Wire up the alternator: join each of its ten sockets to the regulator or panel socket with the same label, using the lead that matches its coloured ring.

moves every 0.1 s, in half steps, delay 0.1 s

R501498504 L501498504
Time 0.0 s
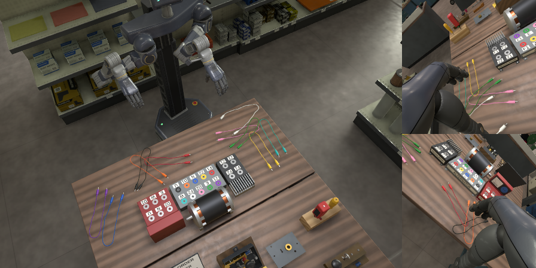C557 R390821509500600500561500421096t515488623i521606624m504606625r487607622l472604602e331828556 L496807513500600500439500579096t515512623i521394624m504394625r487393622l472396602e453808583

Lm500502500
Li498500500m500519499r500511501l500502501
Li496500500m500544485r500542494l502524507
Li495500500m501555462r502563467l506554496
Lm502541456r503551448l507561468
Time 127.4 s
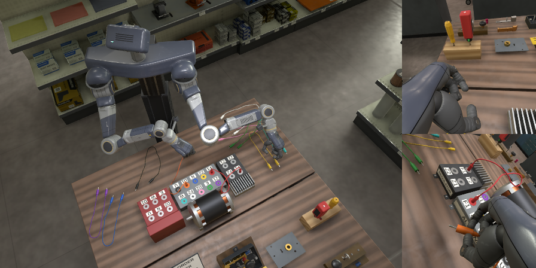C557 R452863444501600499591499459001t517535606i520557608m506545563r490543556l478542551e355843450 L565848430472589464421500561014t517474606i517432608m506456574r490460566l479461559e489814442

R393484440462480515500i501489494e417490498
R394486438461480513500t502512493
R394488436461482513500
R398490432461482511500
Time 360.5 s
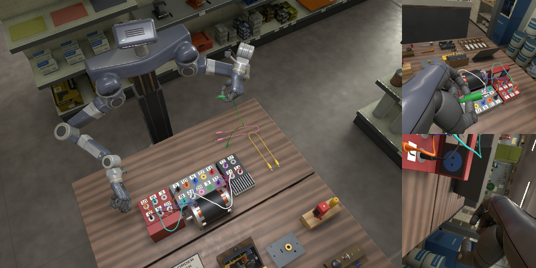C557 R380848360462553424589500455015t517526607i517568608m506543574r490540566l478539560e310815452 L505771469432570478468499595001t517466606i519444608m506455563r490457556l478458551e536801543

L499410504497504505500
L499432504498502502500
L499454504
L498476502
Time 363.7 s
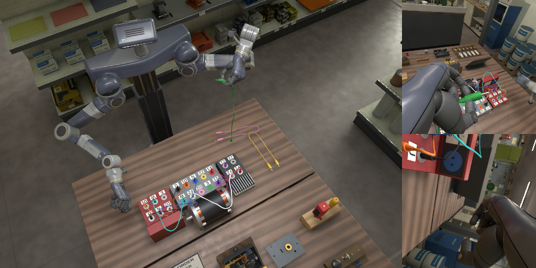C557 R380849360462553424589500455015t517526607i517568608m506543574r490540566l478539560e310815452 L505751470430568479471500596001t517466607i518443608m506455563r490457556l478458551e538787540

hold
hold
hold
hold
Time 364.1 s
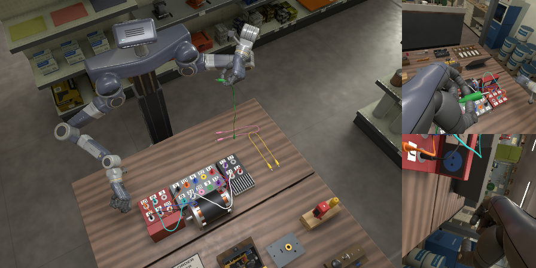C557 R380849360462553424589500455015t517526607i517568608m506543574r490540566l478539560e310815452 L505751470430568479471500596001t517466607i518443608m506455563r490457556l478458551e538787540

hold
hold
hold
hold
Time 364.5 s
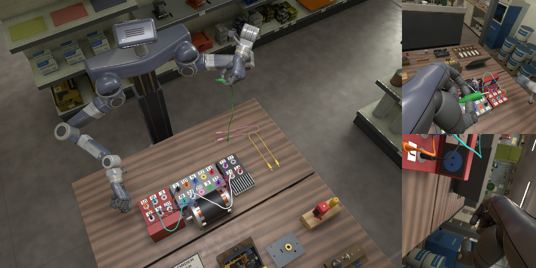C557 R380849360462553424589500455015t517526607i517568608m506543574r490540566l478539560e310815452 L505751470430568479471500596001t517466607i518443608m506455563r490457556l478458551e538787540

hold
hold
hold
L480500503500502500500
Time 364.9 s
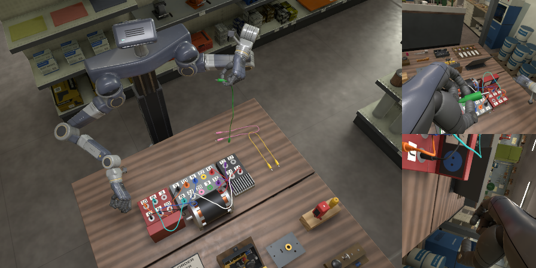C557 R380849360462553424589500455015t517526607i517568608m506543574r490540566l478539560e310815452 L505751470430568479471500596001t517466607i518443608m506455563r490457556l478458551e538787540

L460502502500504500500
L436504501500512498500
L415504502500522498500e500498472
L391506499499534496500e498490456
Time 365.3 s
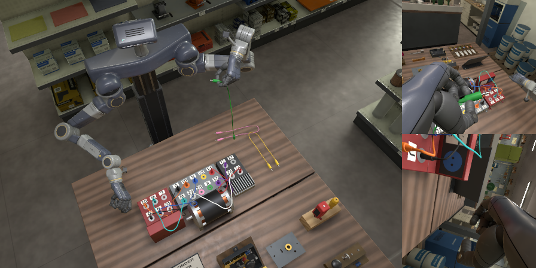C557 R380848361462553424589500455015t517526607i517568608m506543574r490540566l478539560e310815452 L495752470429568483477500597001t517466607i518443608m506455563r490457556l478458551e538787536

L374508497501544496500t500494497i502508496
L367506499499548496500
L365508499499548496500t501492496i502509495
L366518497499548494500t501491495i501510494e475484409
